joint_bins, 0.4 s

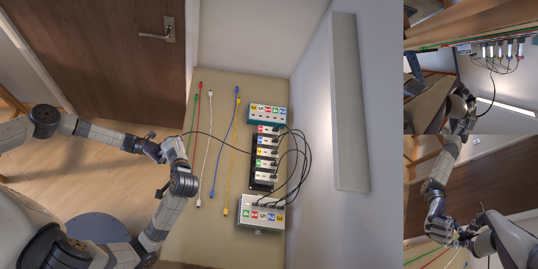R joints 13 15 14 120 58 -84 -69, 537 -234 976, 62 8 -78, 29 90 32, 3, tips 16 35 124, 24 52 125, 9 54 127, -10 41 57, -22 41 51. L joints 59 -1 -108 54 54 56 -128, 546 -228 954, 43 -48 76, 34 87 36, 0, tips 16 -45 122, 16 -62 126, 7 -45 63, -10 -43 56, -22 -42 51. Torso joints 703. Base. Camera 207 -480 2000, 37 17 -91, 50 -86 4

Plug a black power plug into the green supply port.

128 128 128 128 128 128 128 0 128 128 128 128 128 128 128 128 128 128 129 128 128 128 128 125 128 131 125 123 128 130 14 127 145 132 126 111 132 128 128 130 128 128 130 128 128 128 128 128 128 128
